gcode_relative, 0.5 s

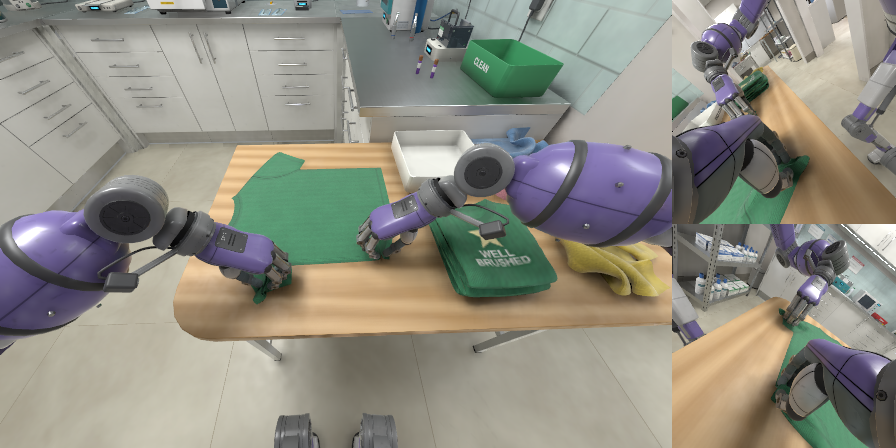R 424 -97 814, 0 3 -100, -4 100 2, 9, tips 17 42 119, 21 62 123, 4 69 123, -12 71 122. L 360 135 814, 0 -3 -100, -3 100 -3, 12, tips 16 -39 120, 21 -62 123, 4 -69 123, -12 -70 122. Base. Head 0 52. Camera 188 0 1205, 62 0 -78, 0 -100 0

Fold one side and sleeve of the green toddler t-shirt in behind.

T1 G91 G1 X-0.3 Y5.3 Z-3.5 A0.0 B0.0 C0.0 S5.7
T1 M100 (thumb) -2.3 -13.3 7.1
T1 M100 (index) -0.2 3.5 2.4
T1 M100 (middle) 0.0 -2.5 1.2
T1 M100 (ring) 0.0 -9.0 0.1
T2 G91 G1 X0.1 Y-4.3 Z-1.7 A0.0 B0.0 C0.0 S3.5
T2 M100 (thumb) -1.5 9.9 5.5
T2 M100 (index) 0.3 -0.7 1.7
T2 M100 (middle) 0.0 3.5 0.9
T2 M100 (ring) 0.0 8.8 0.0
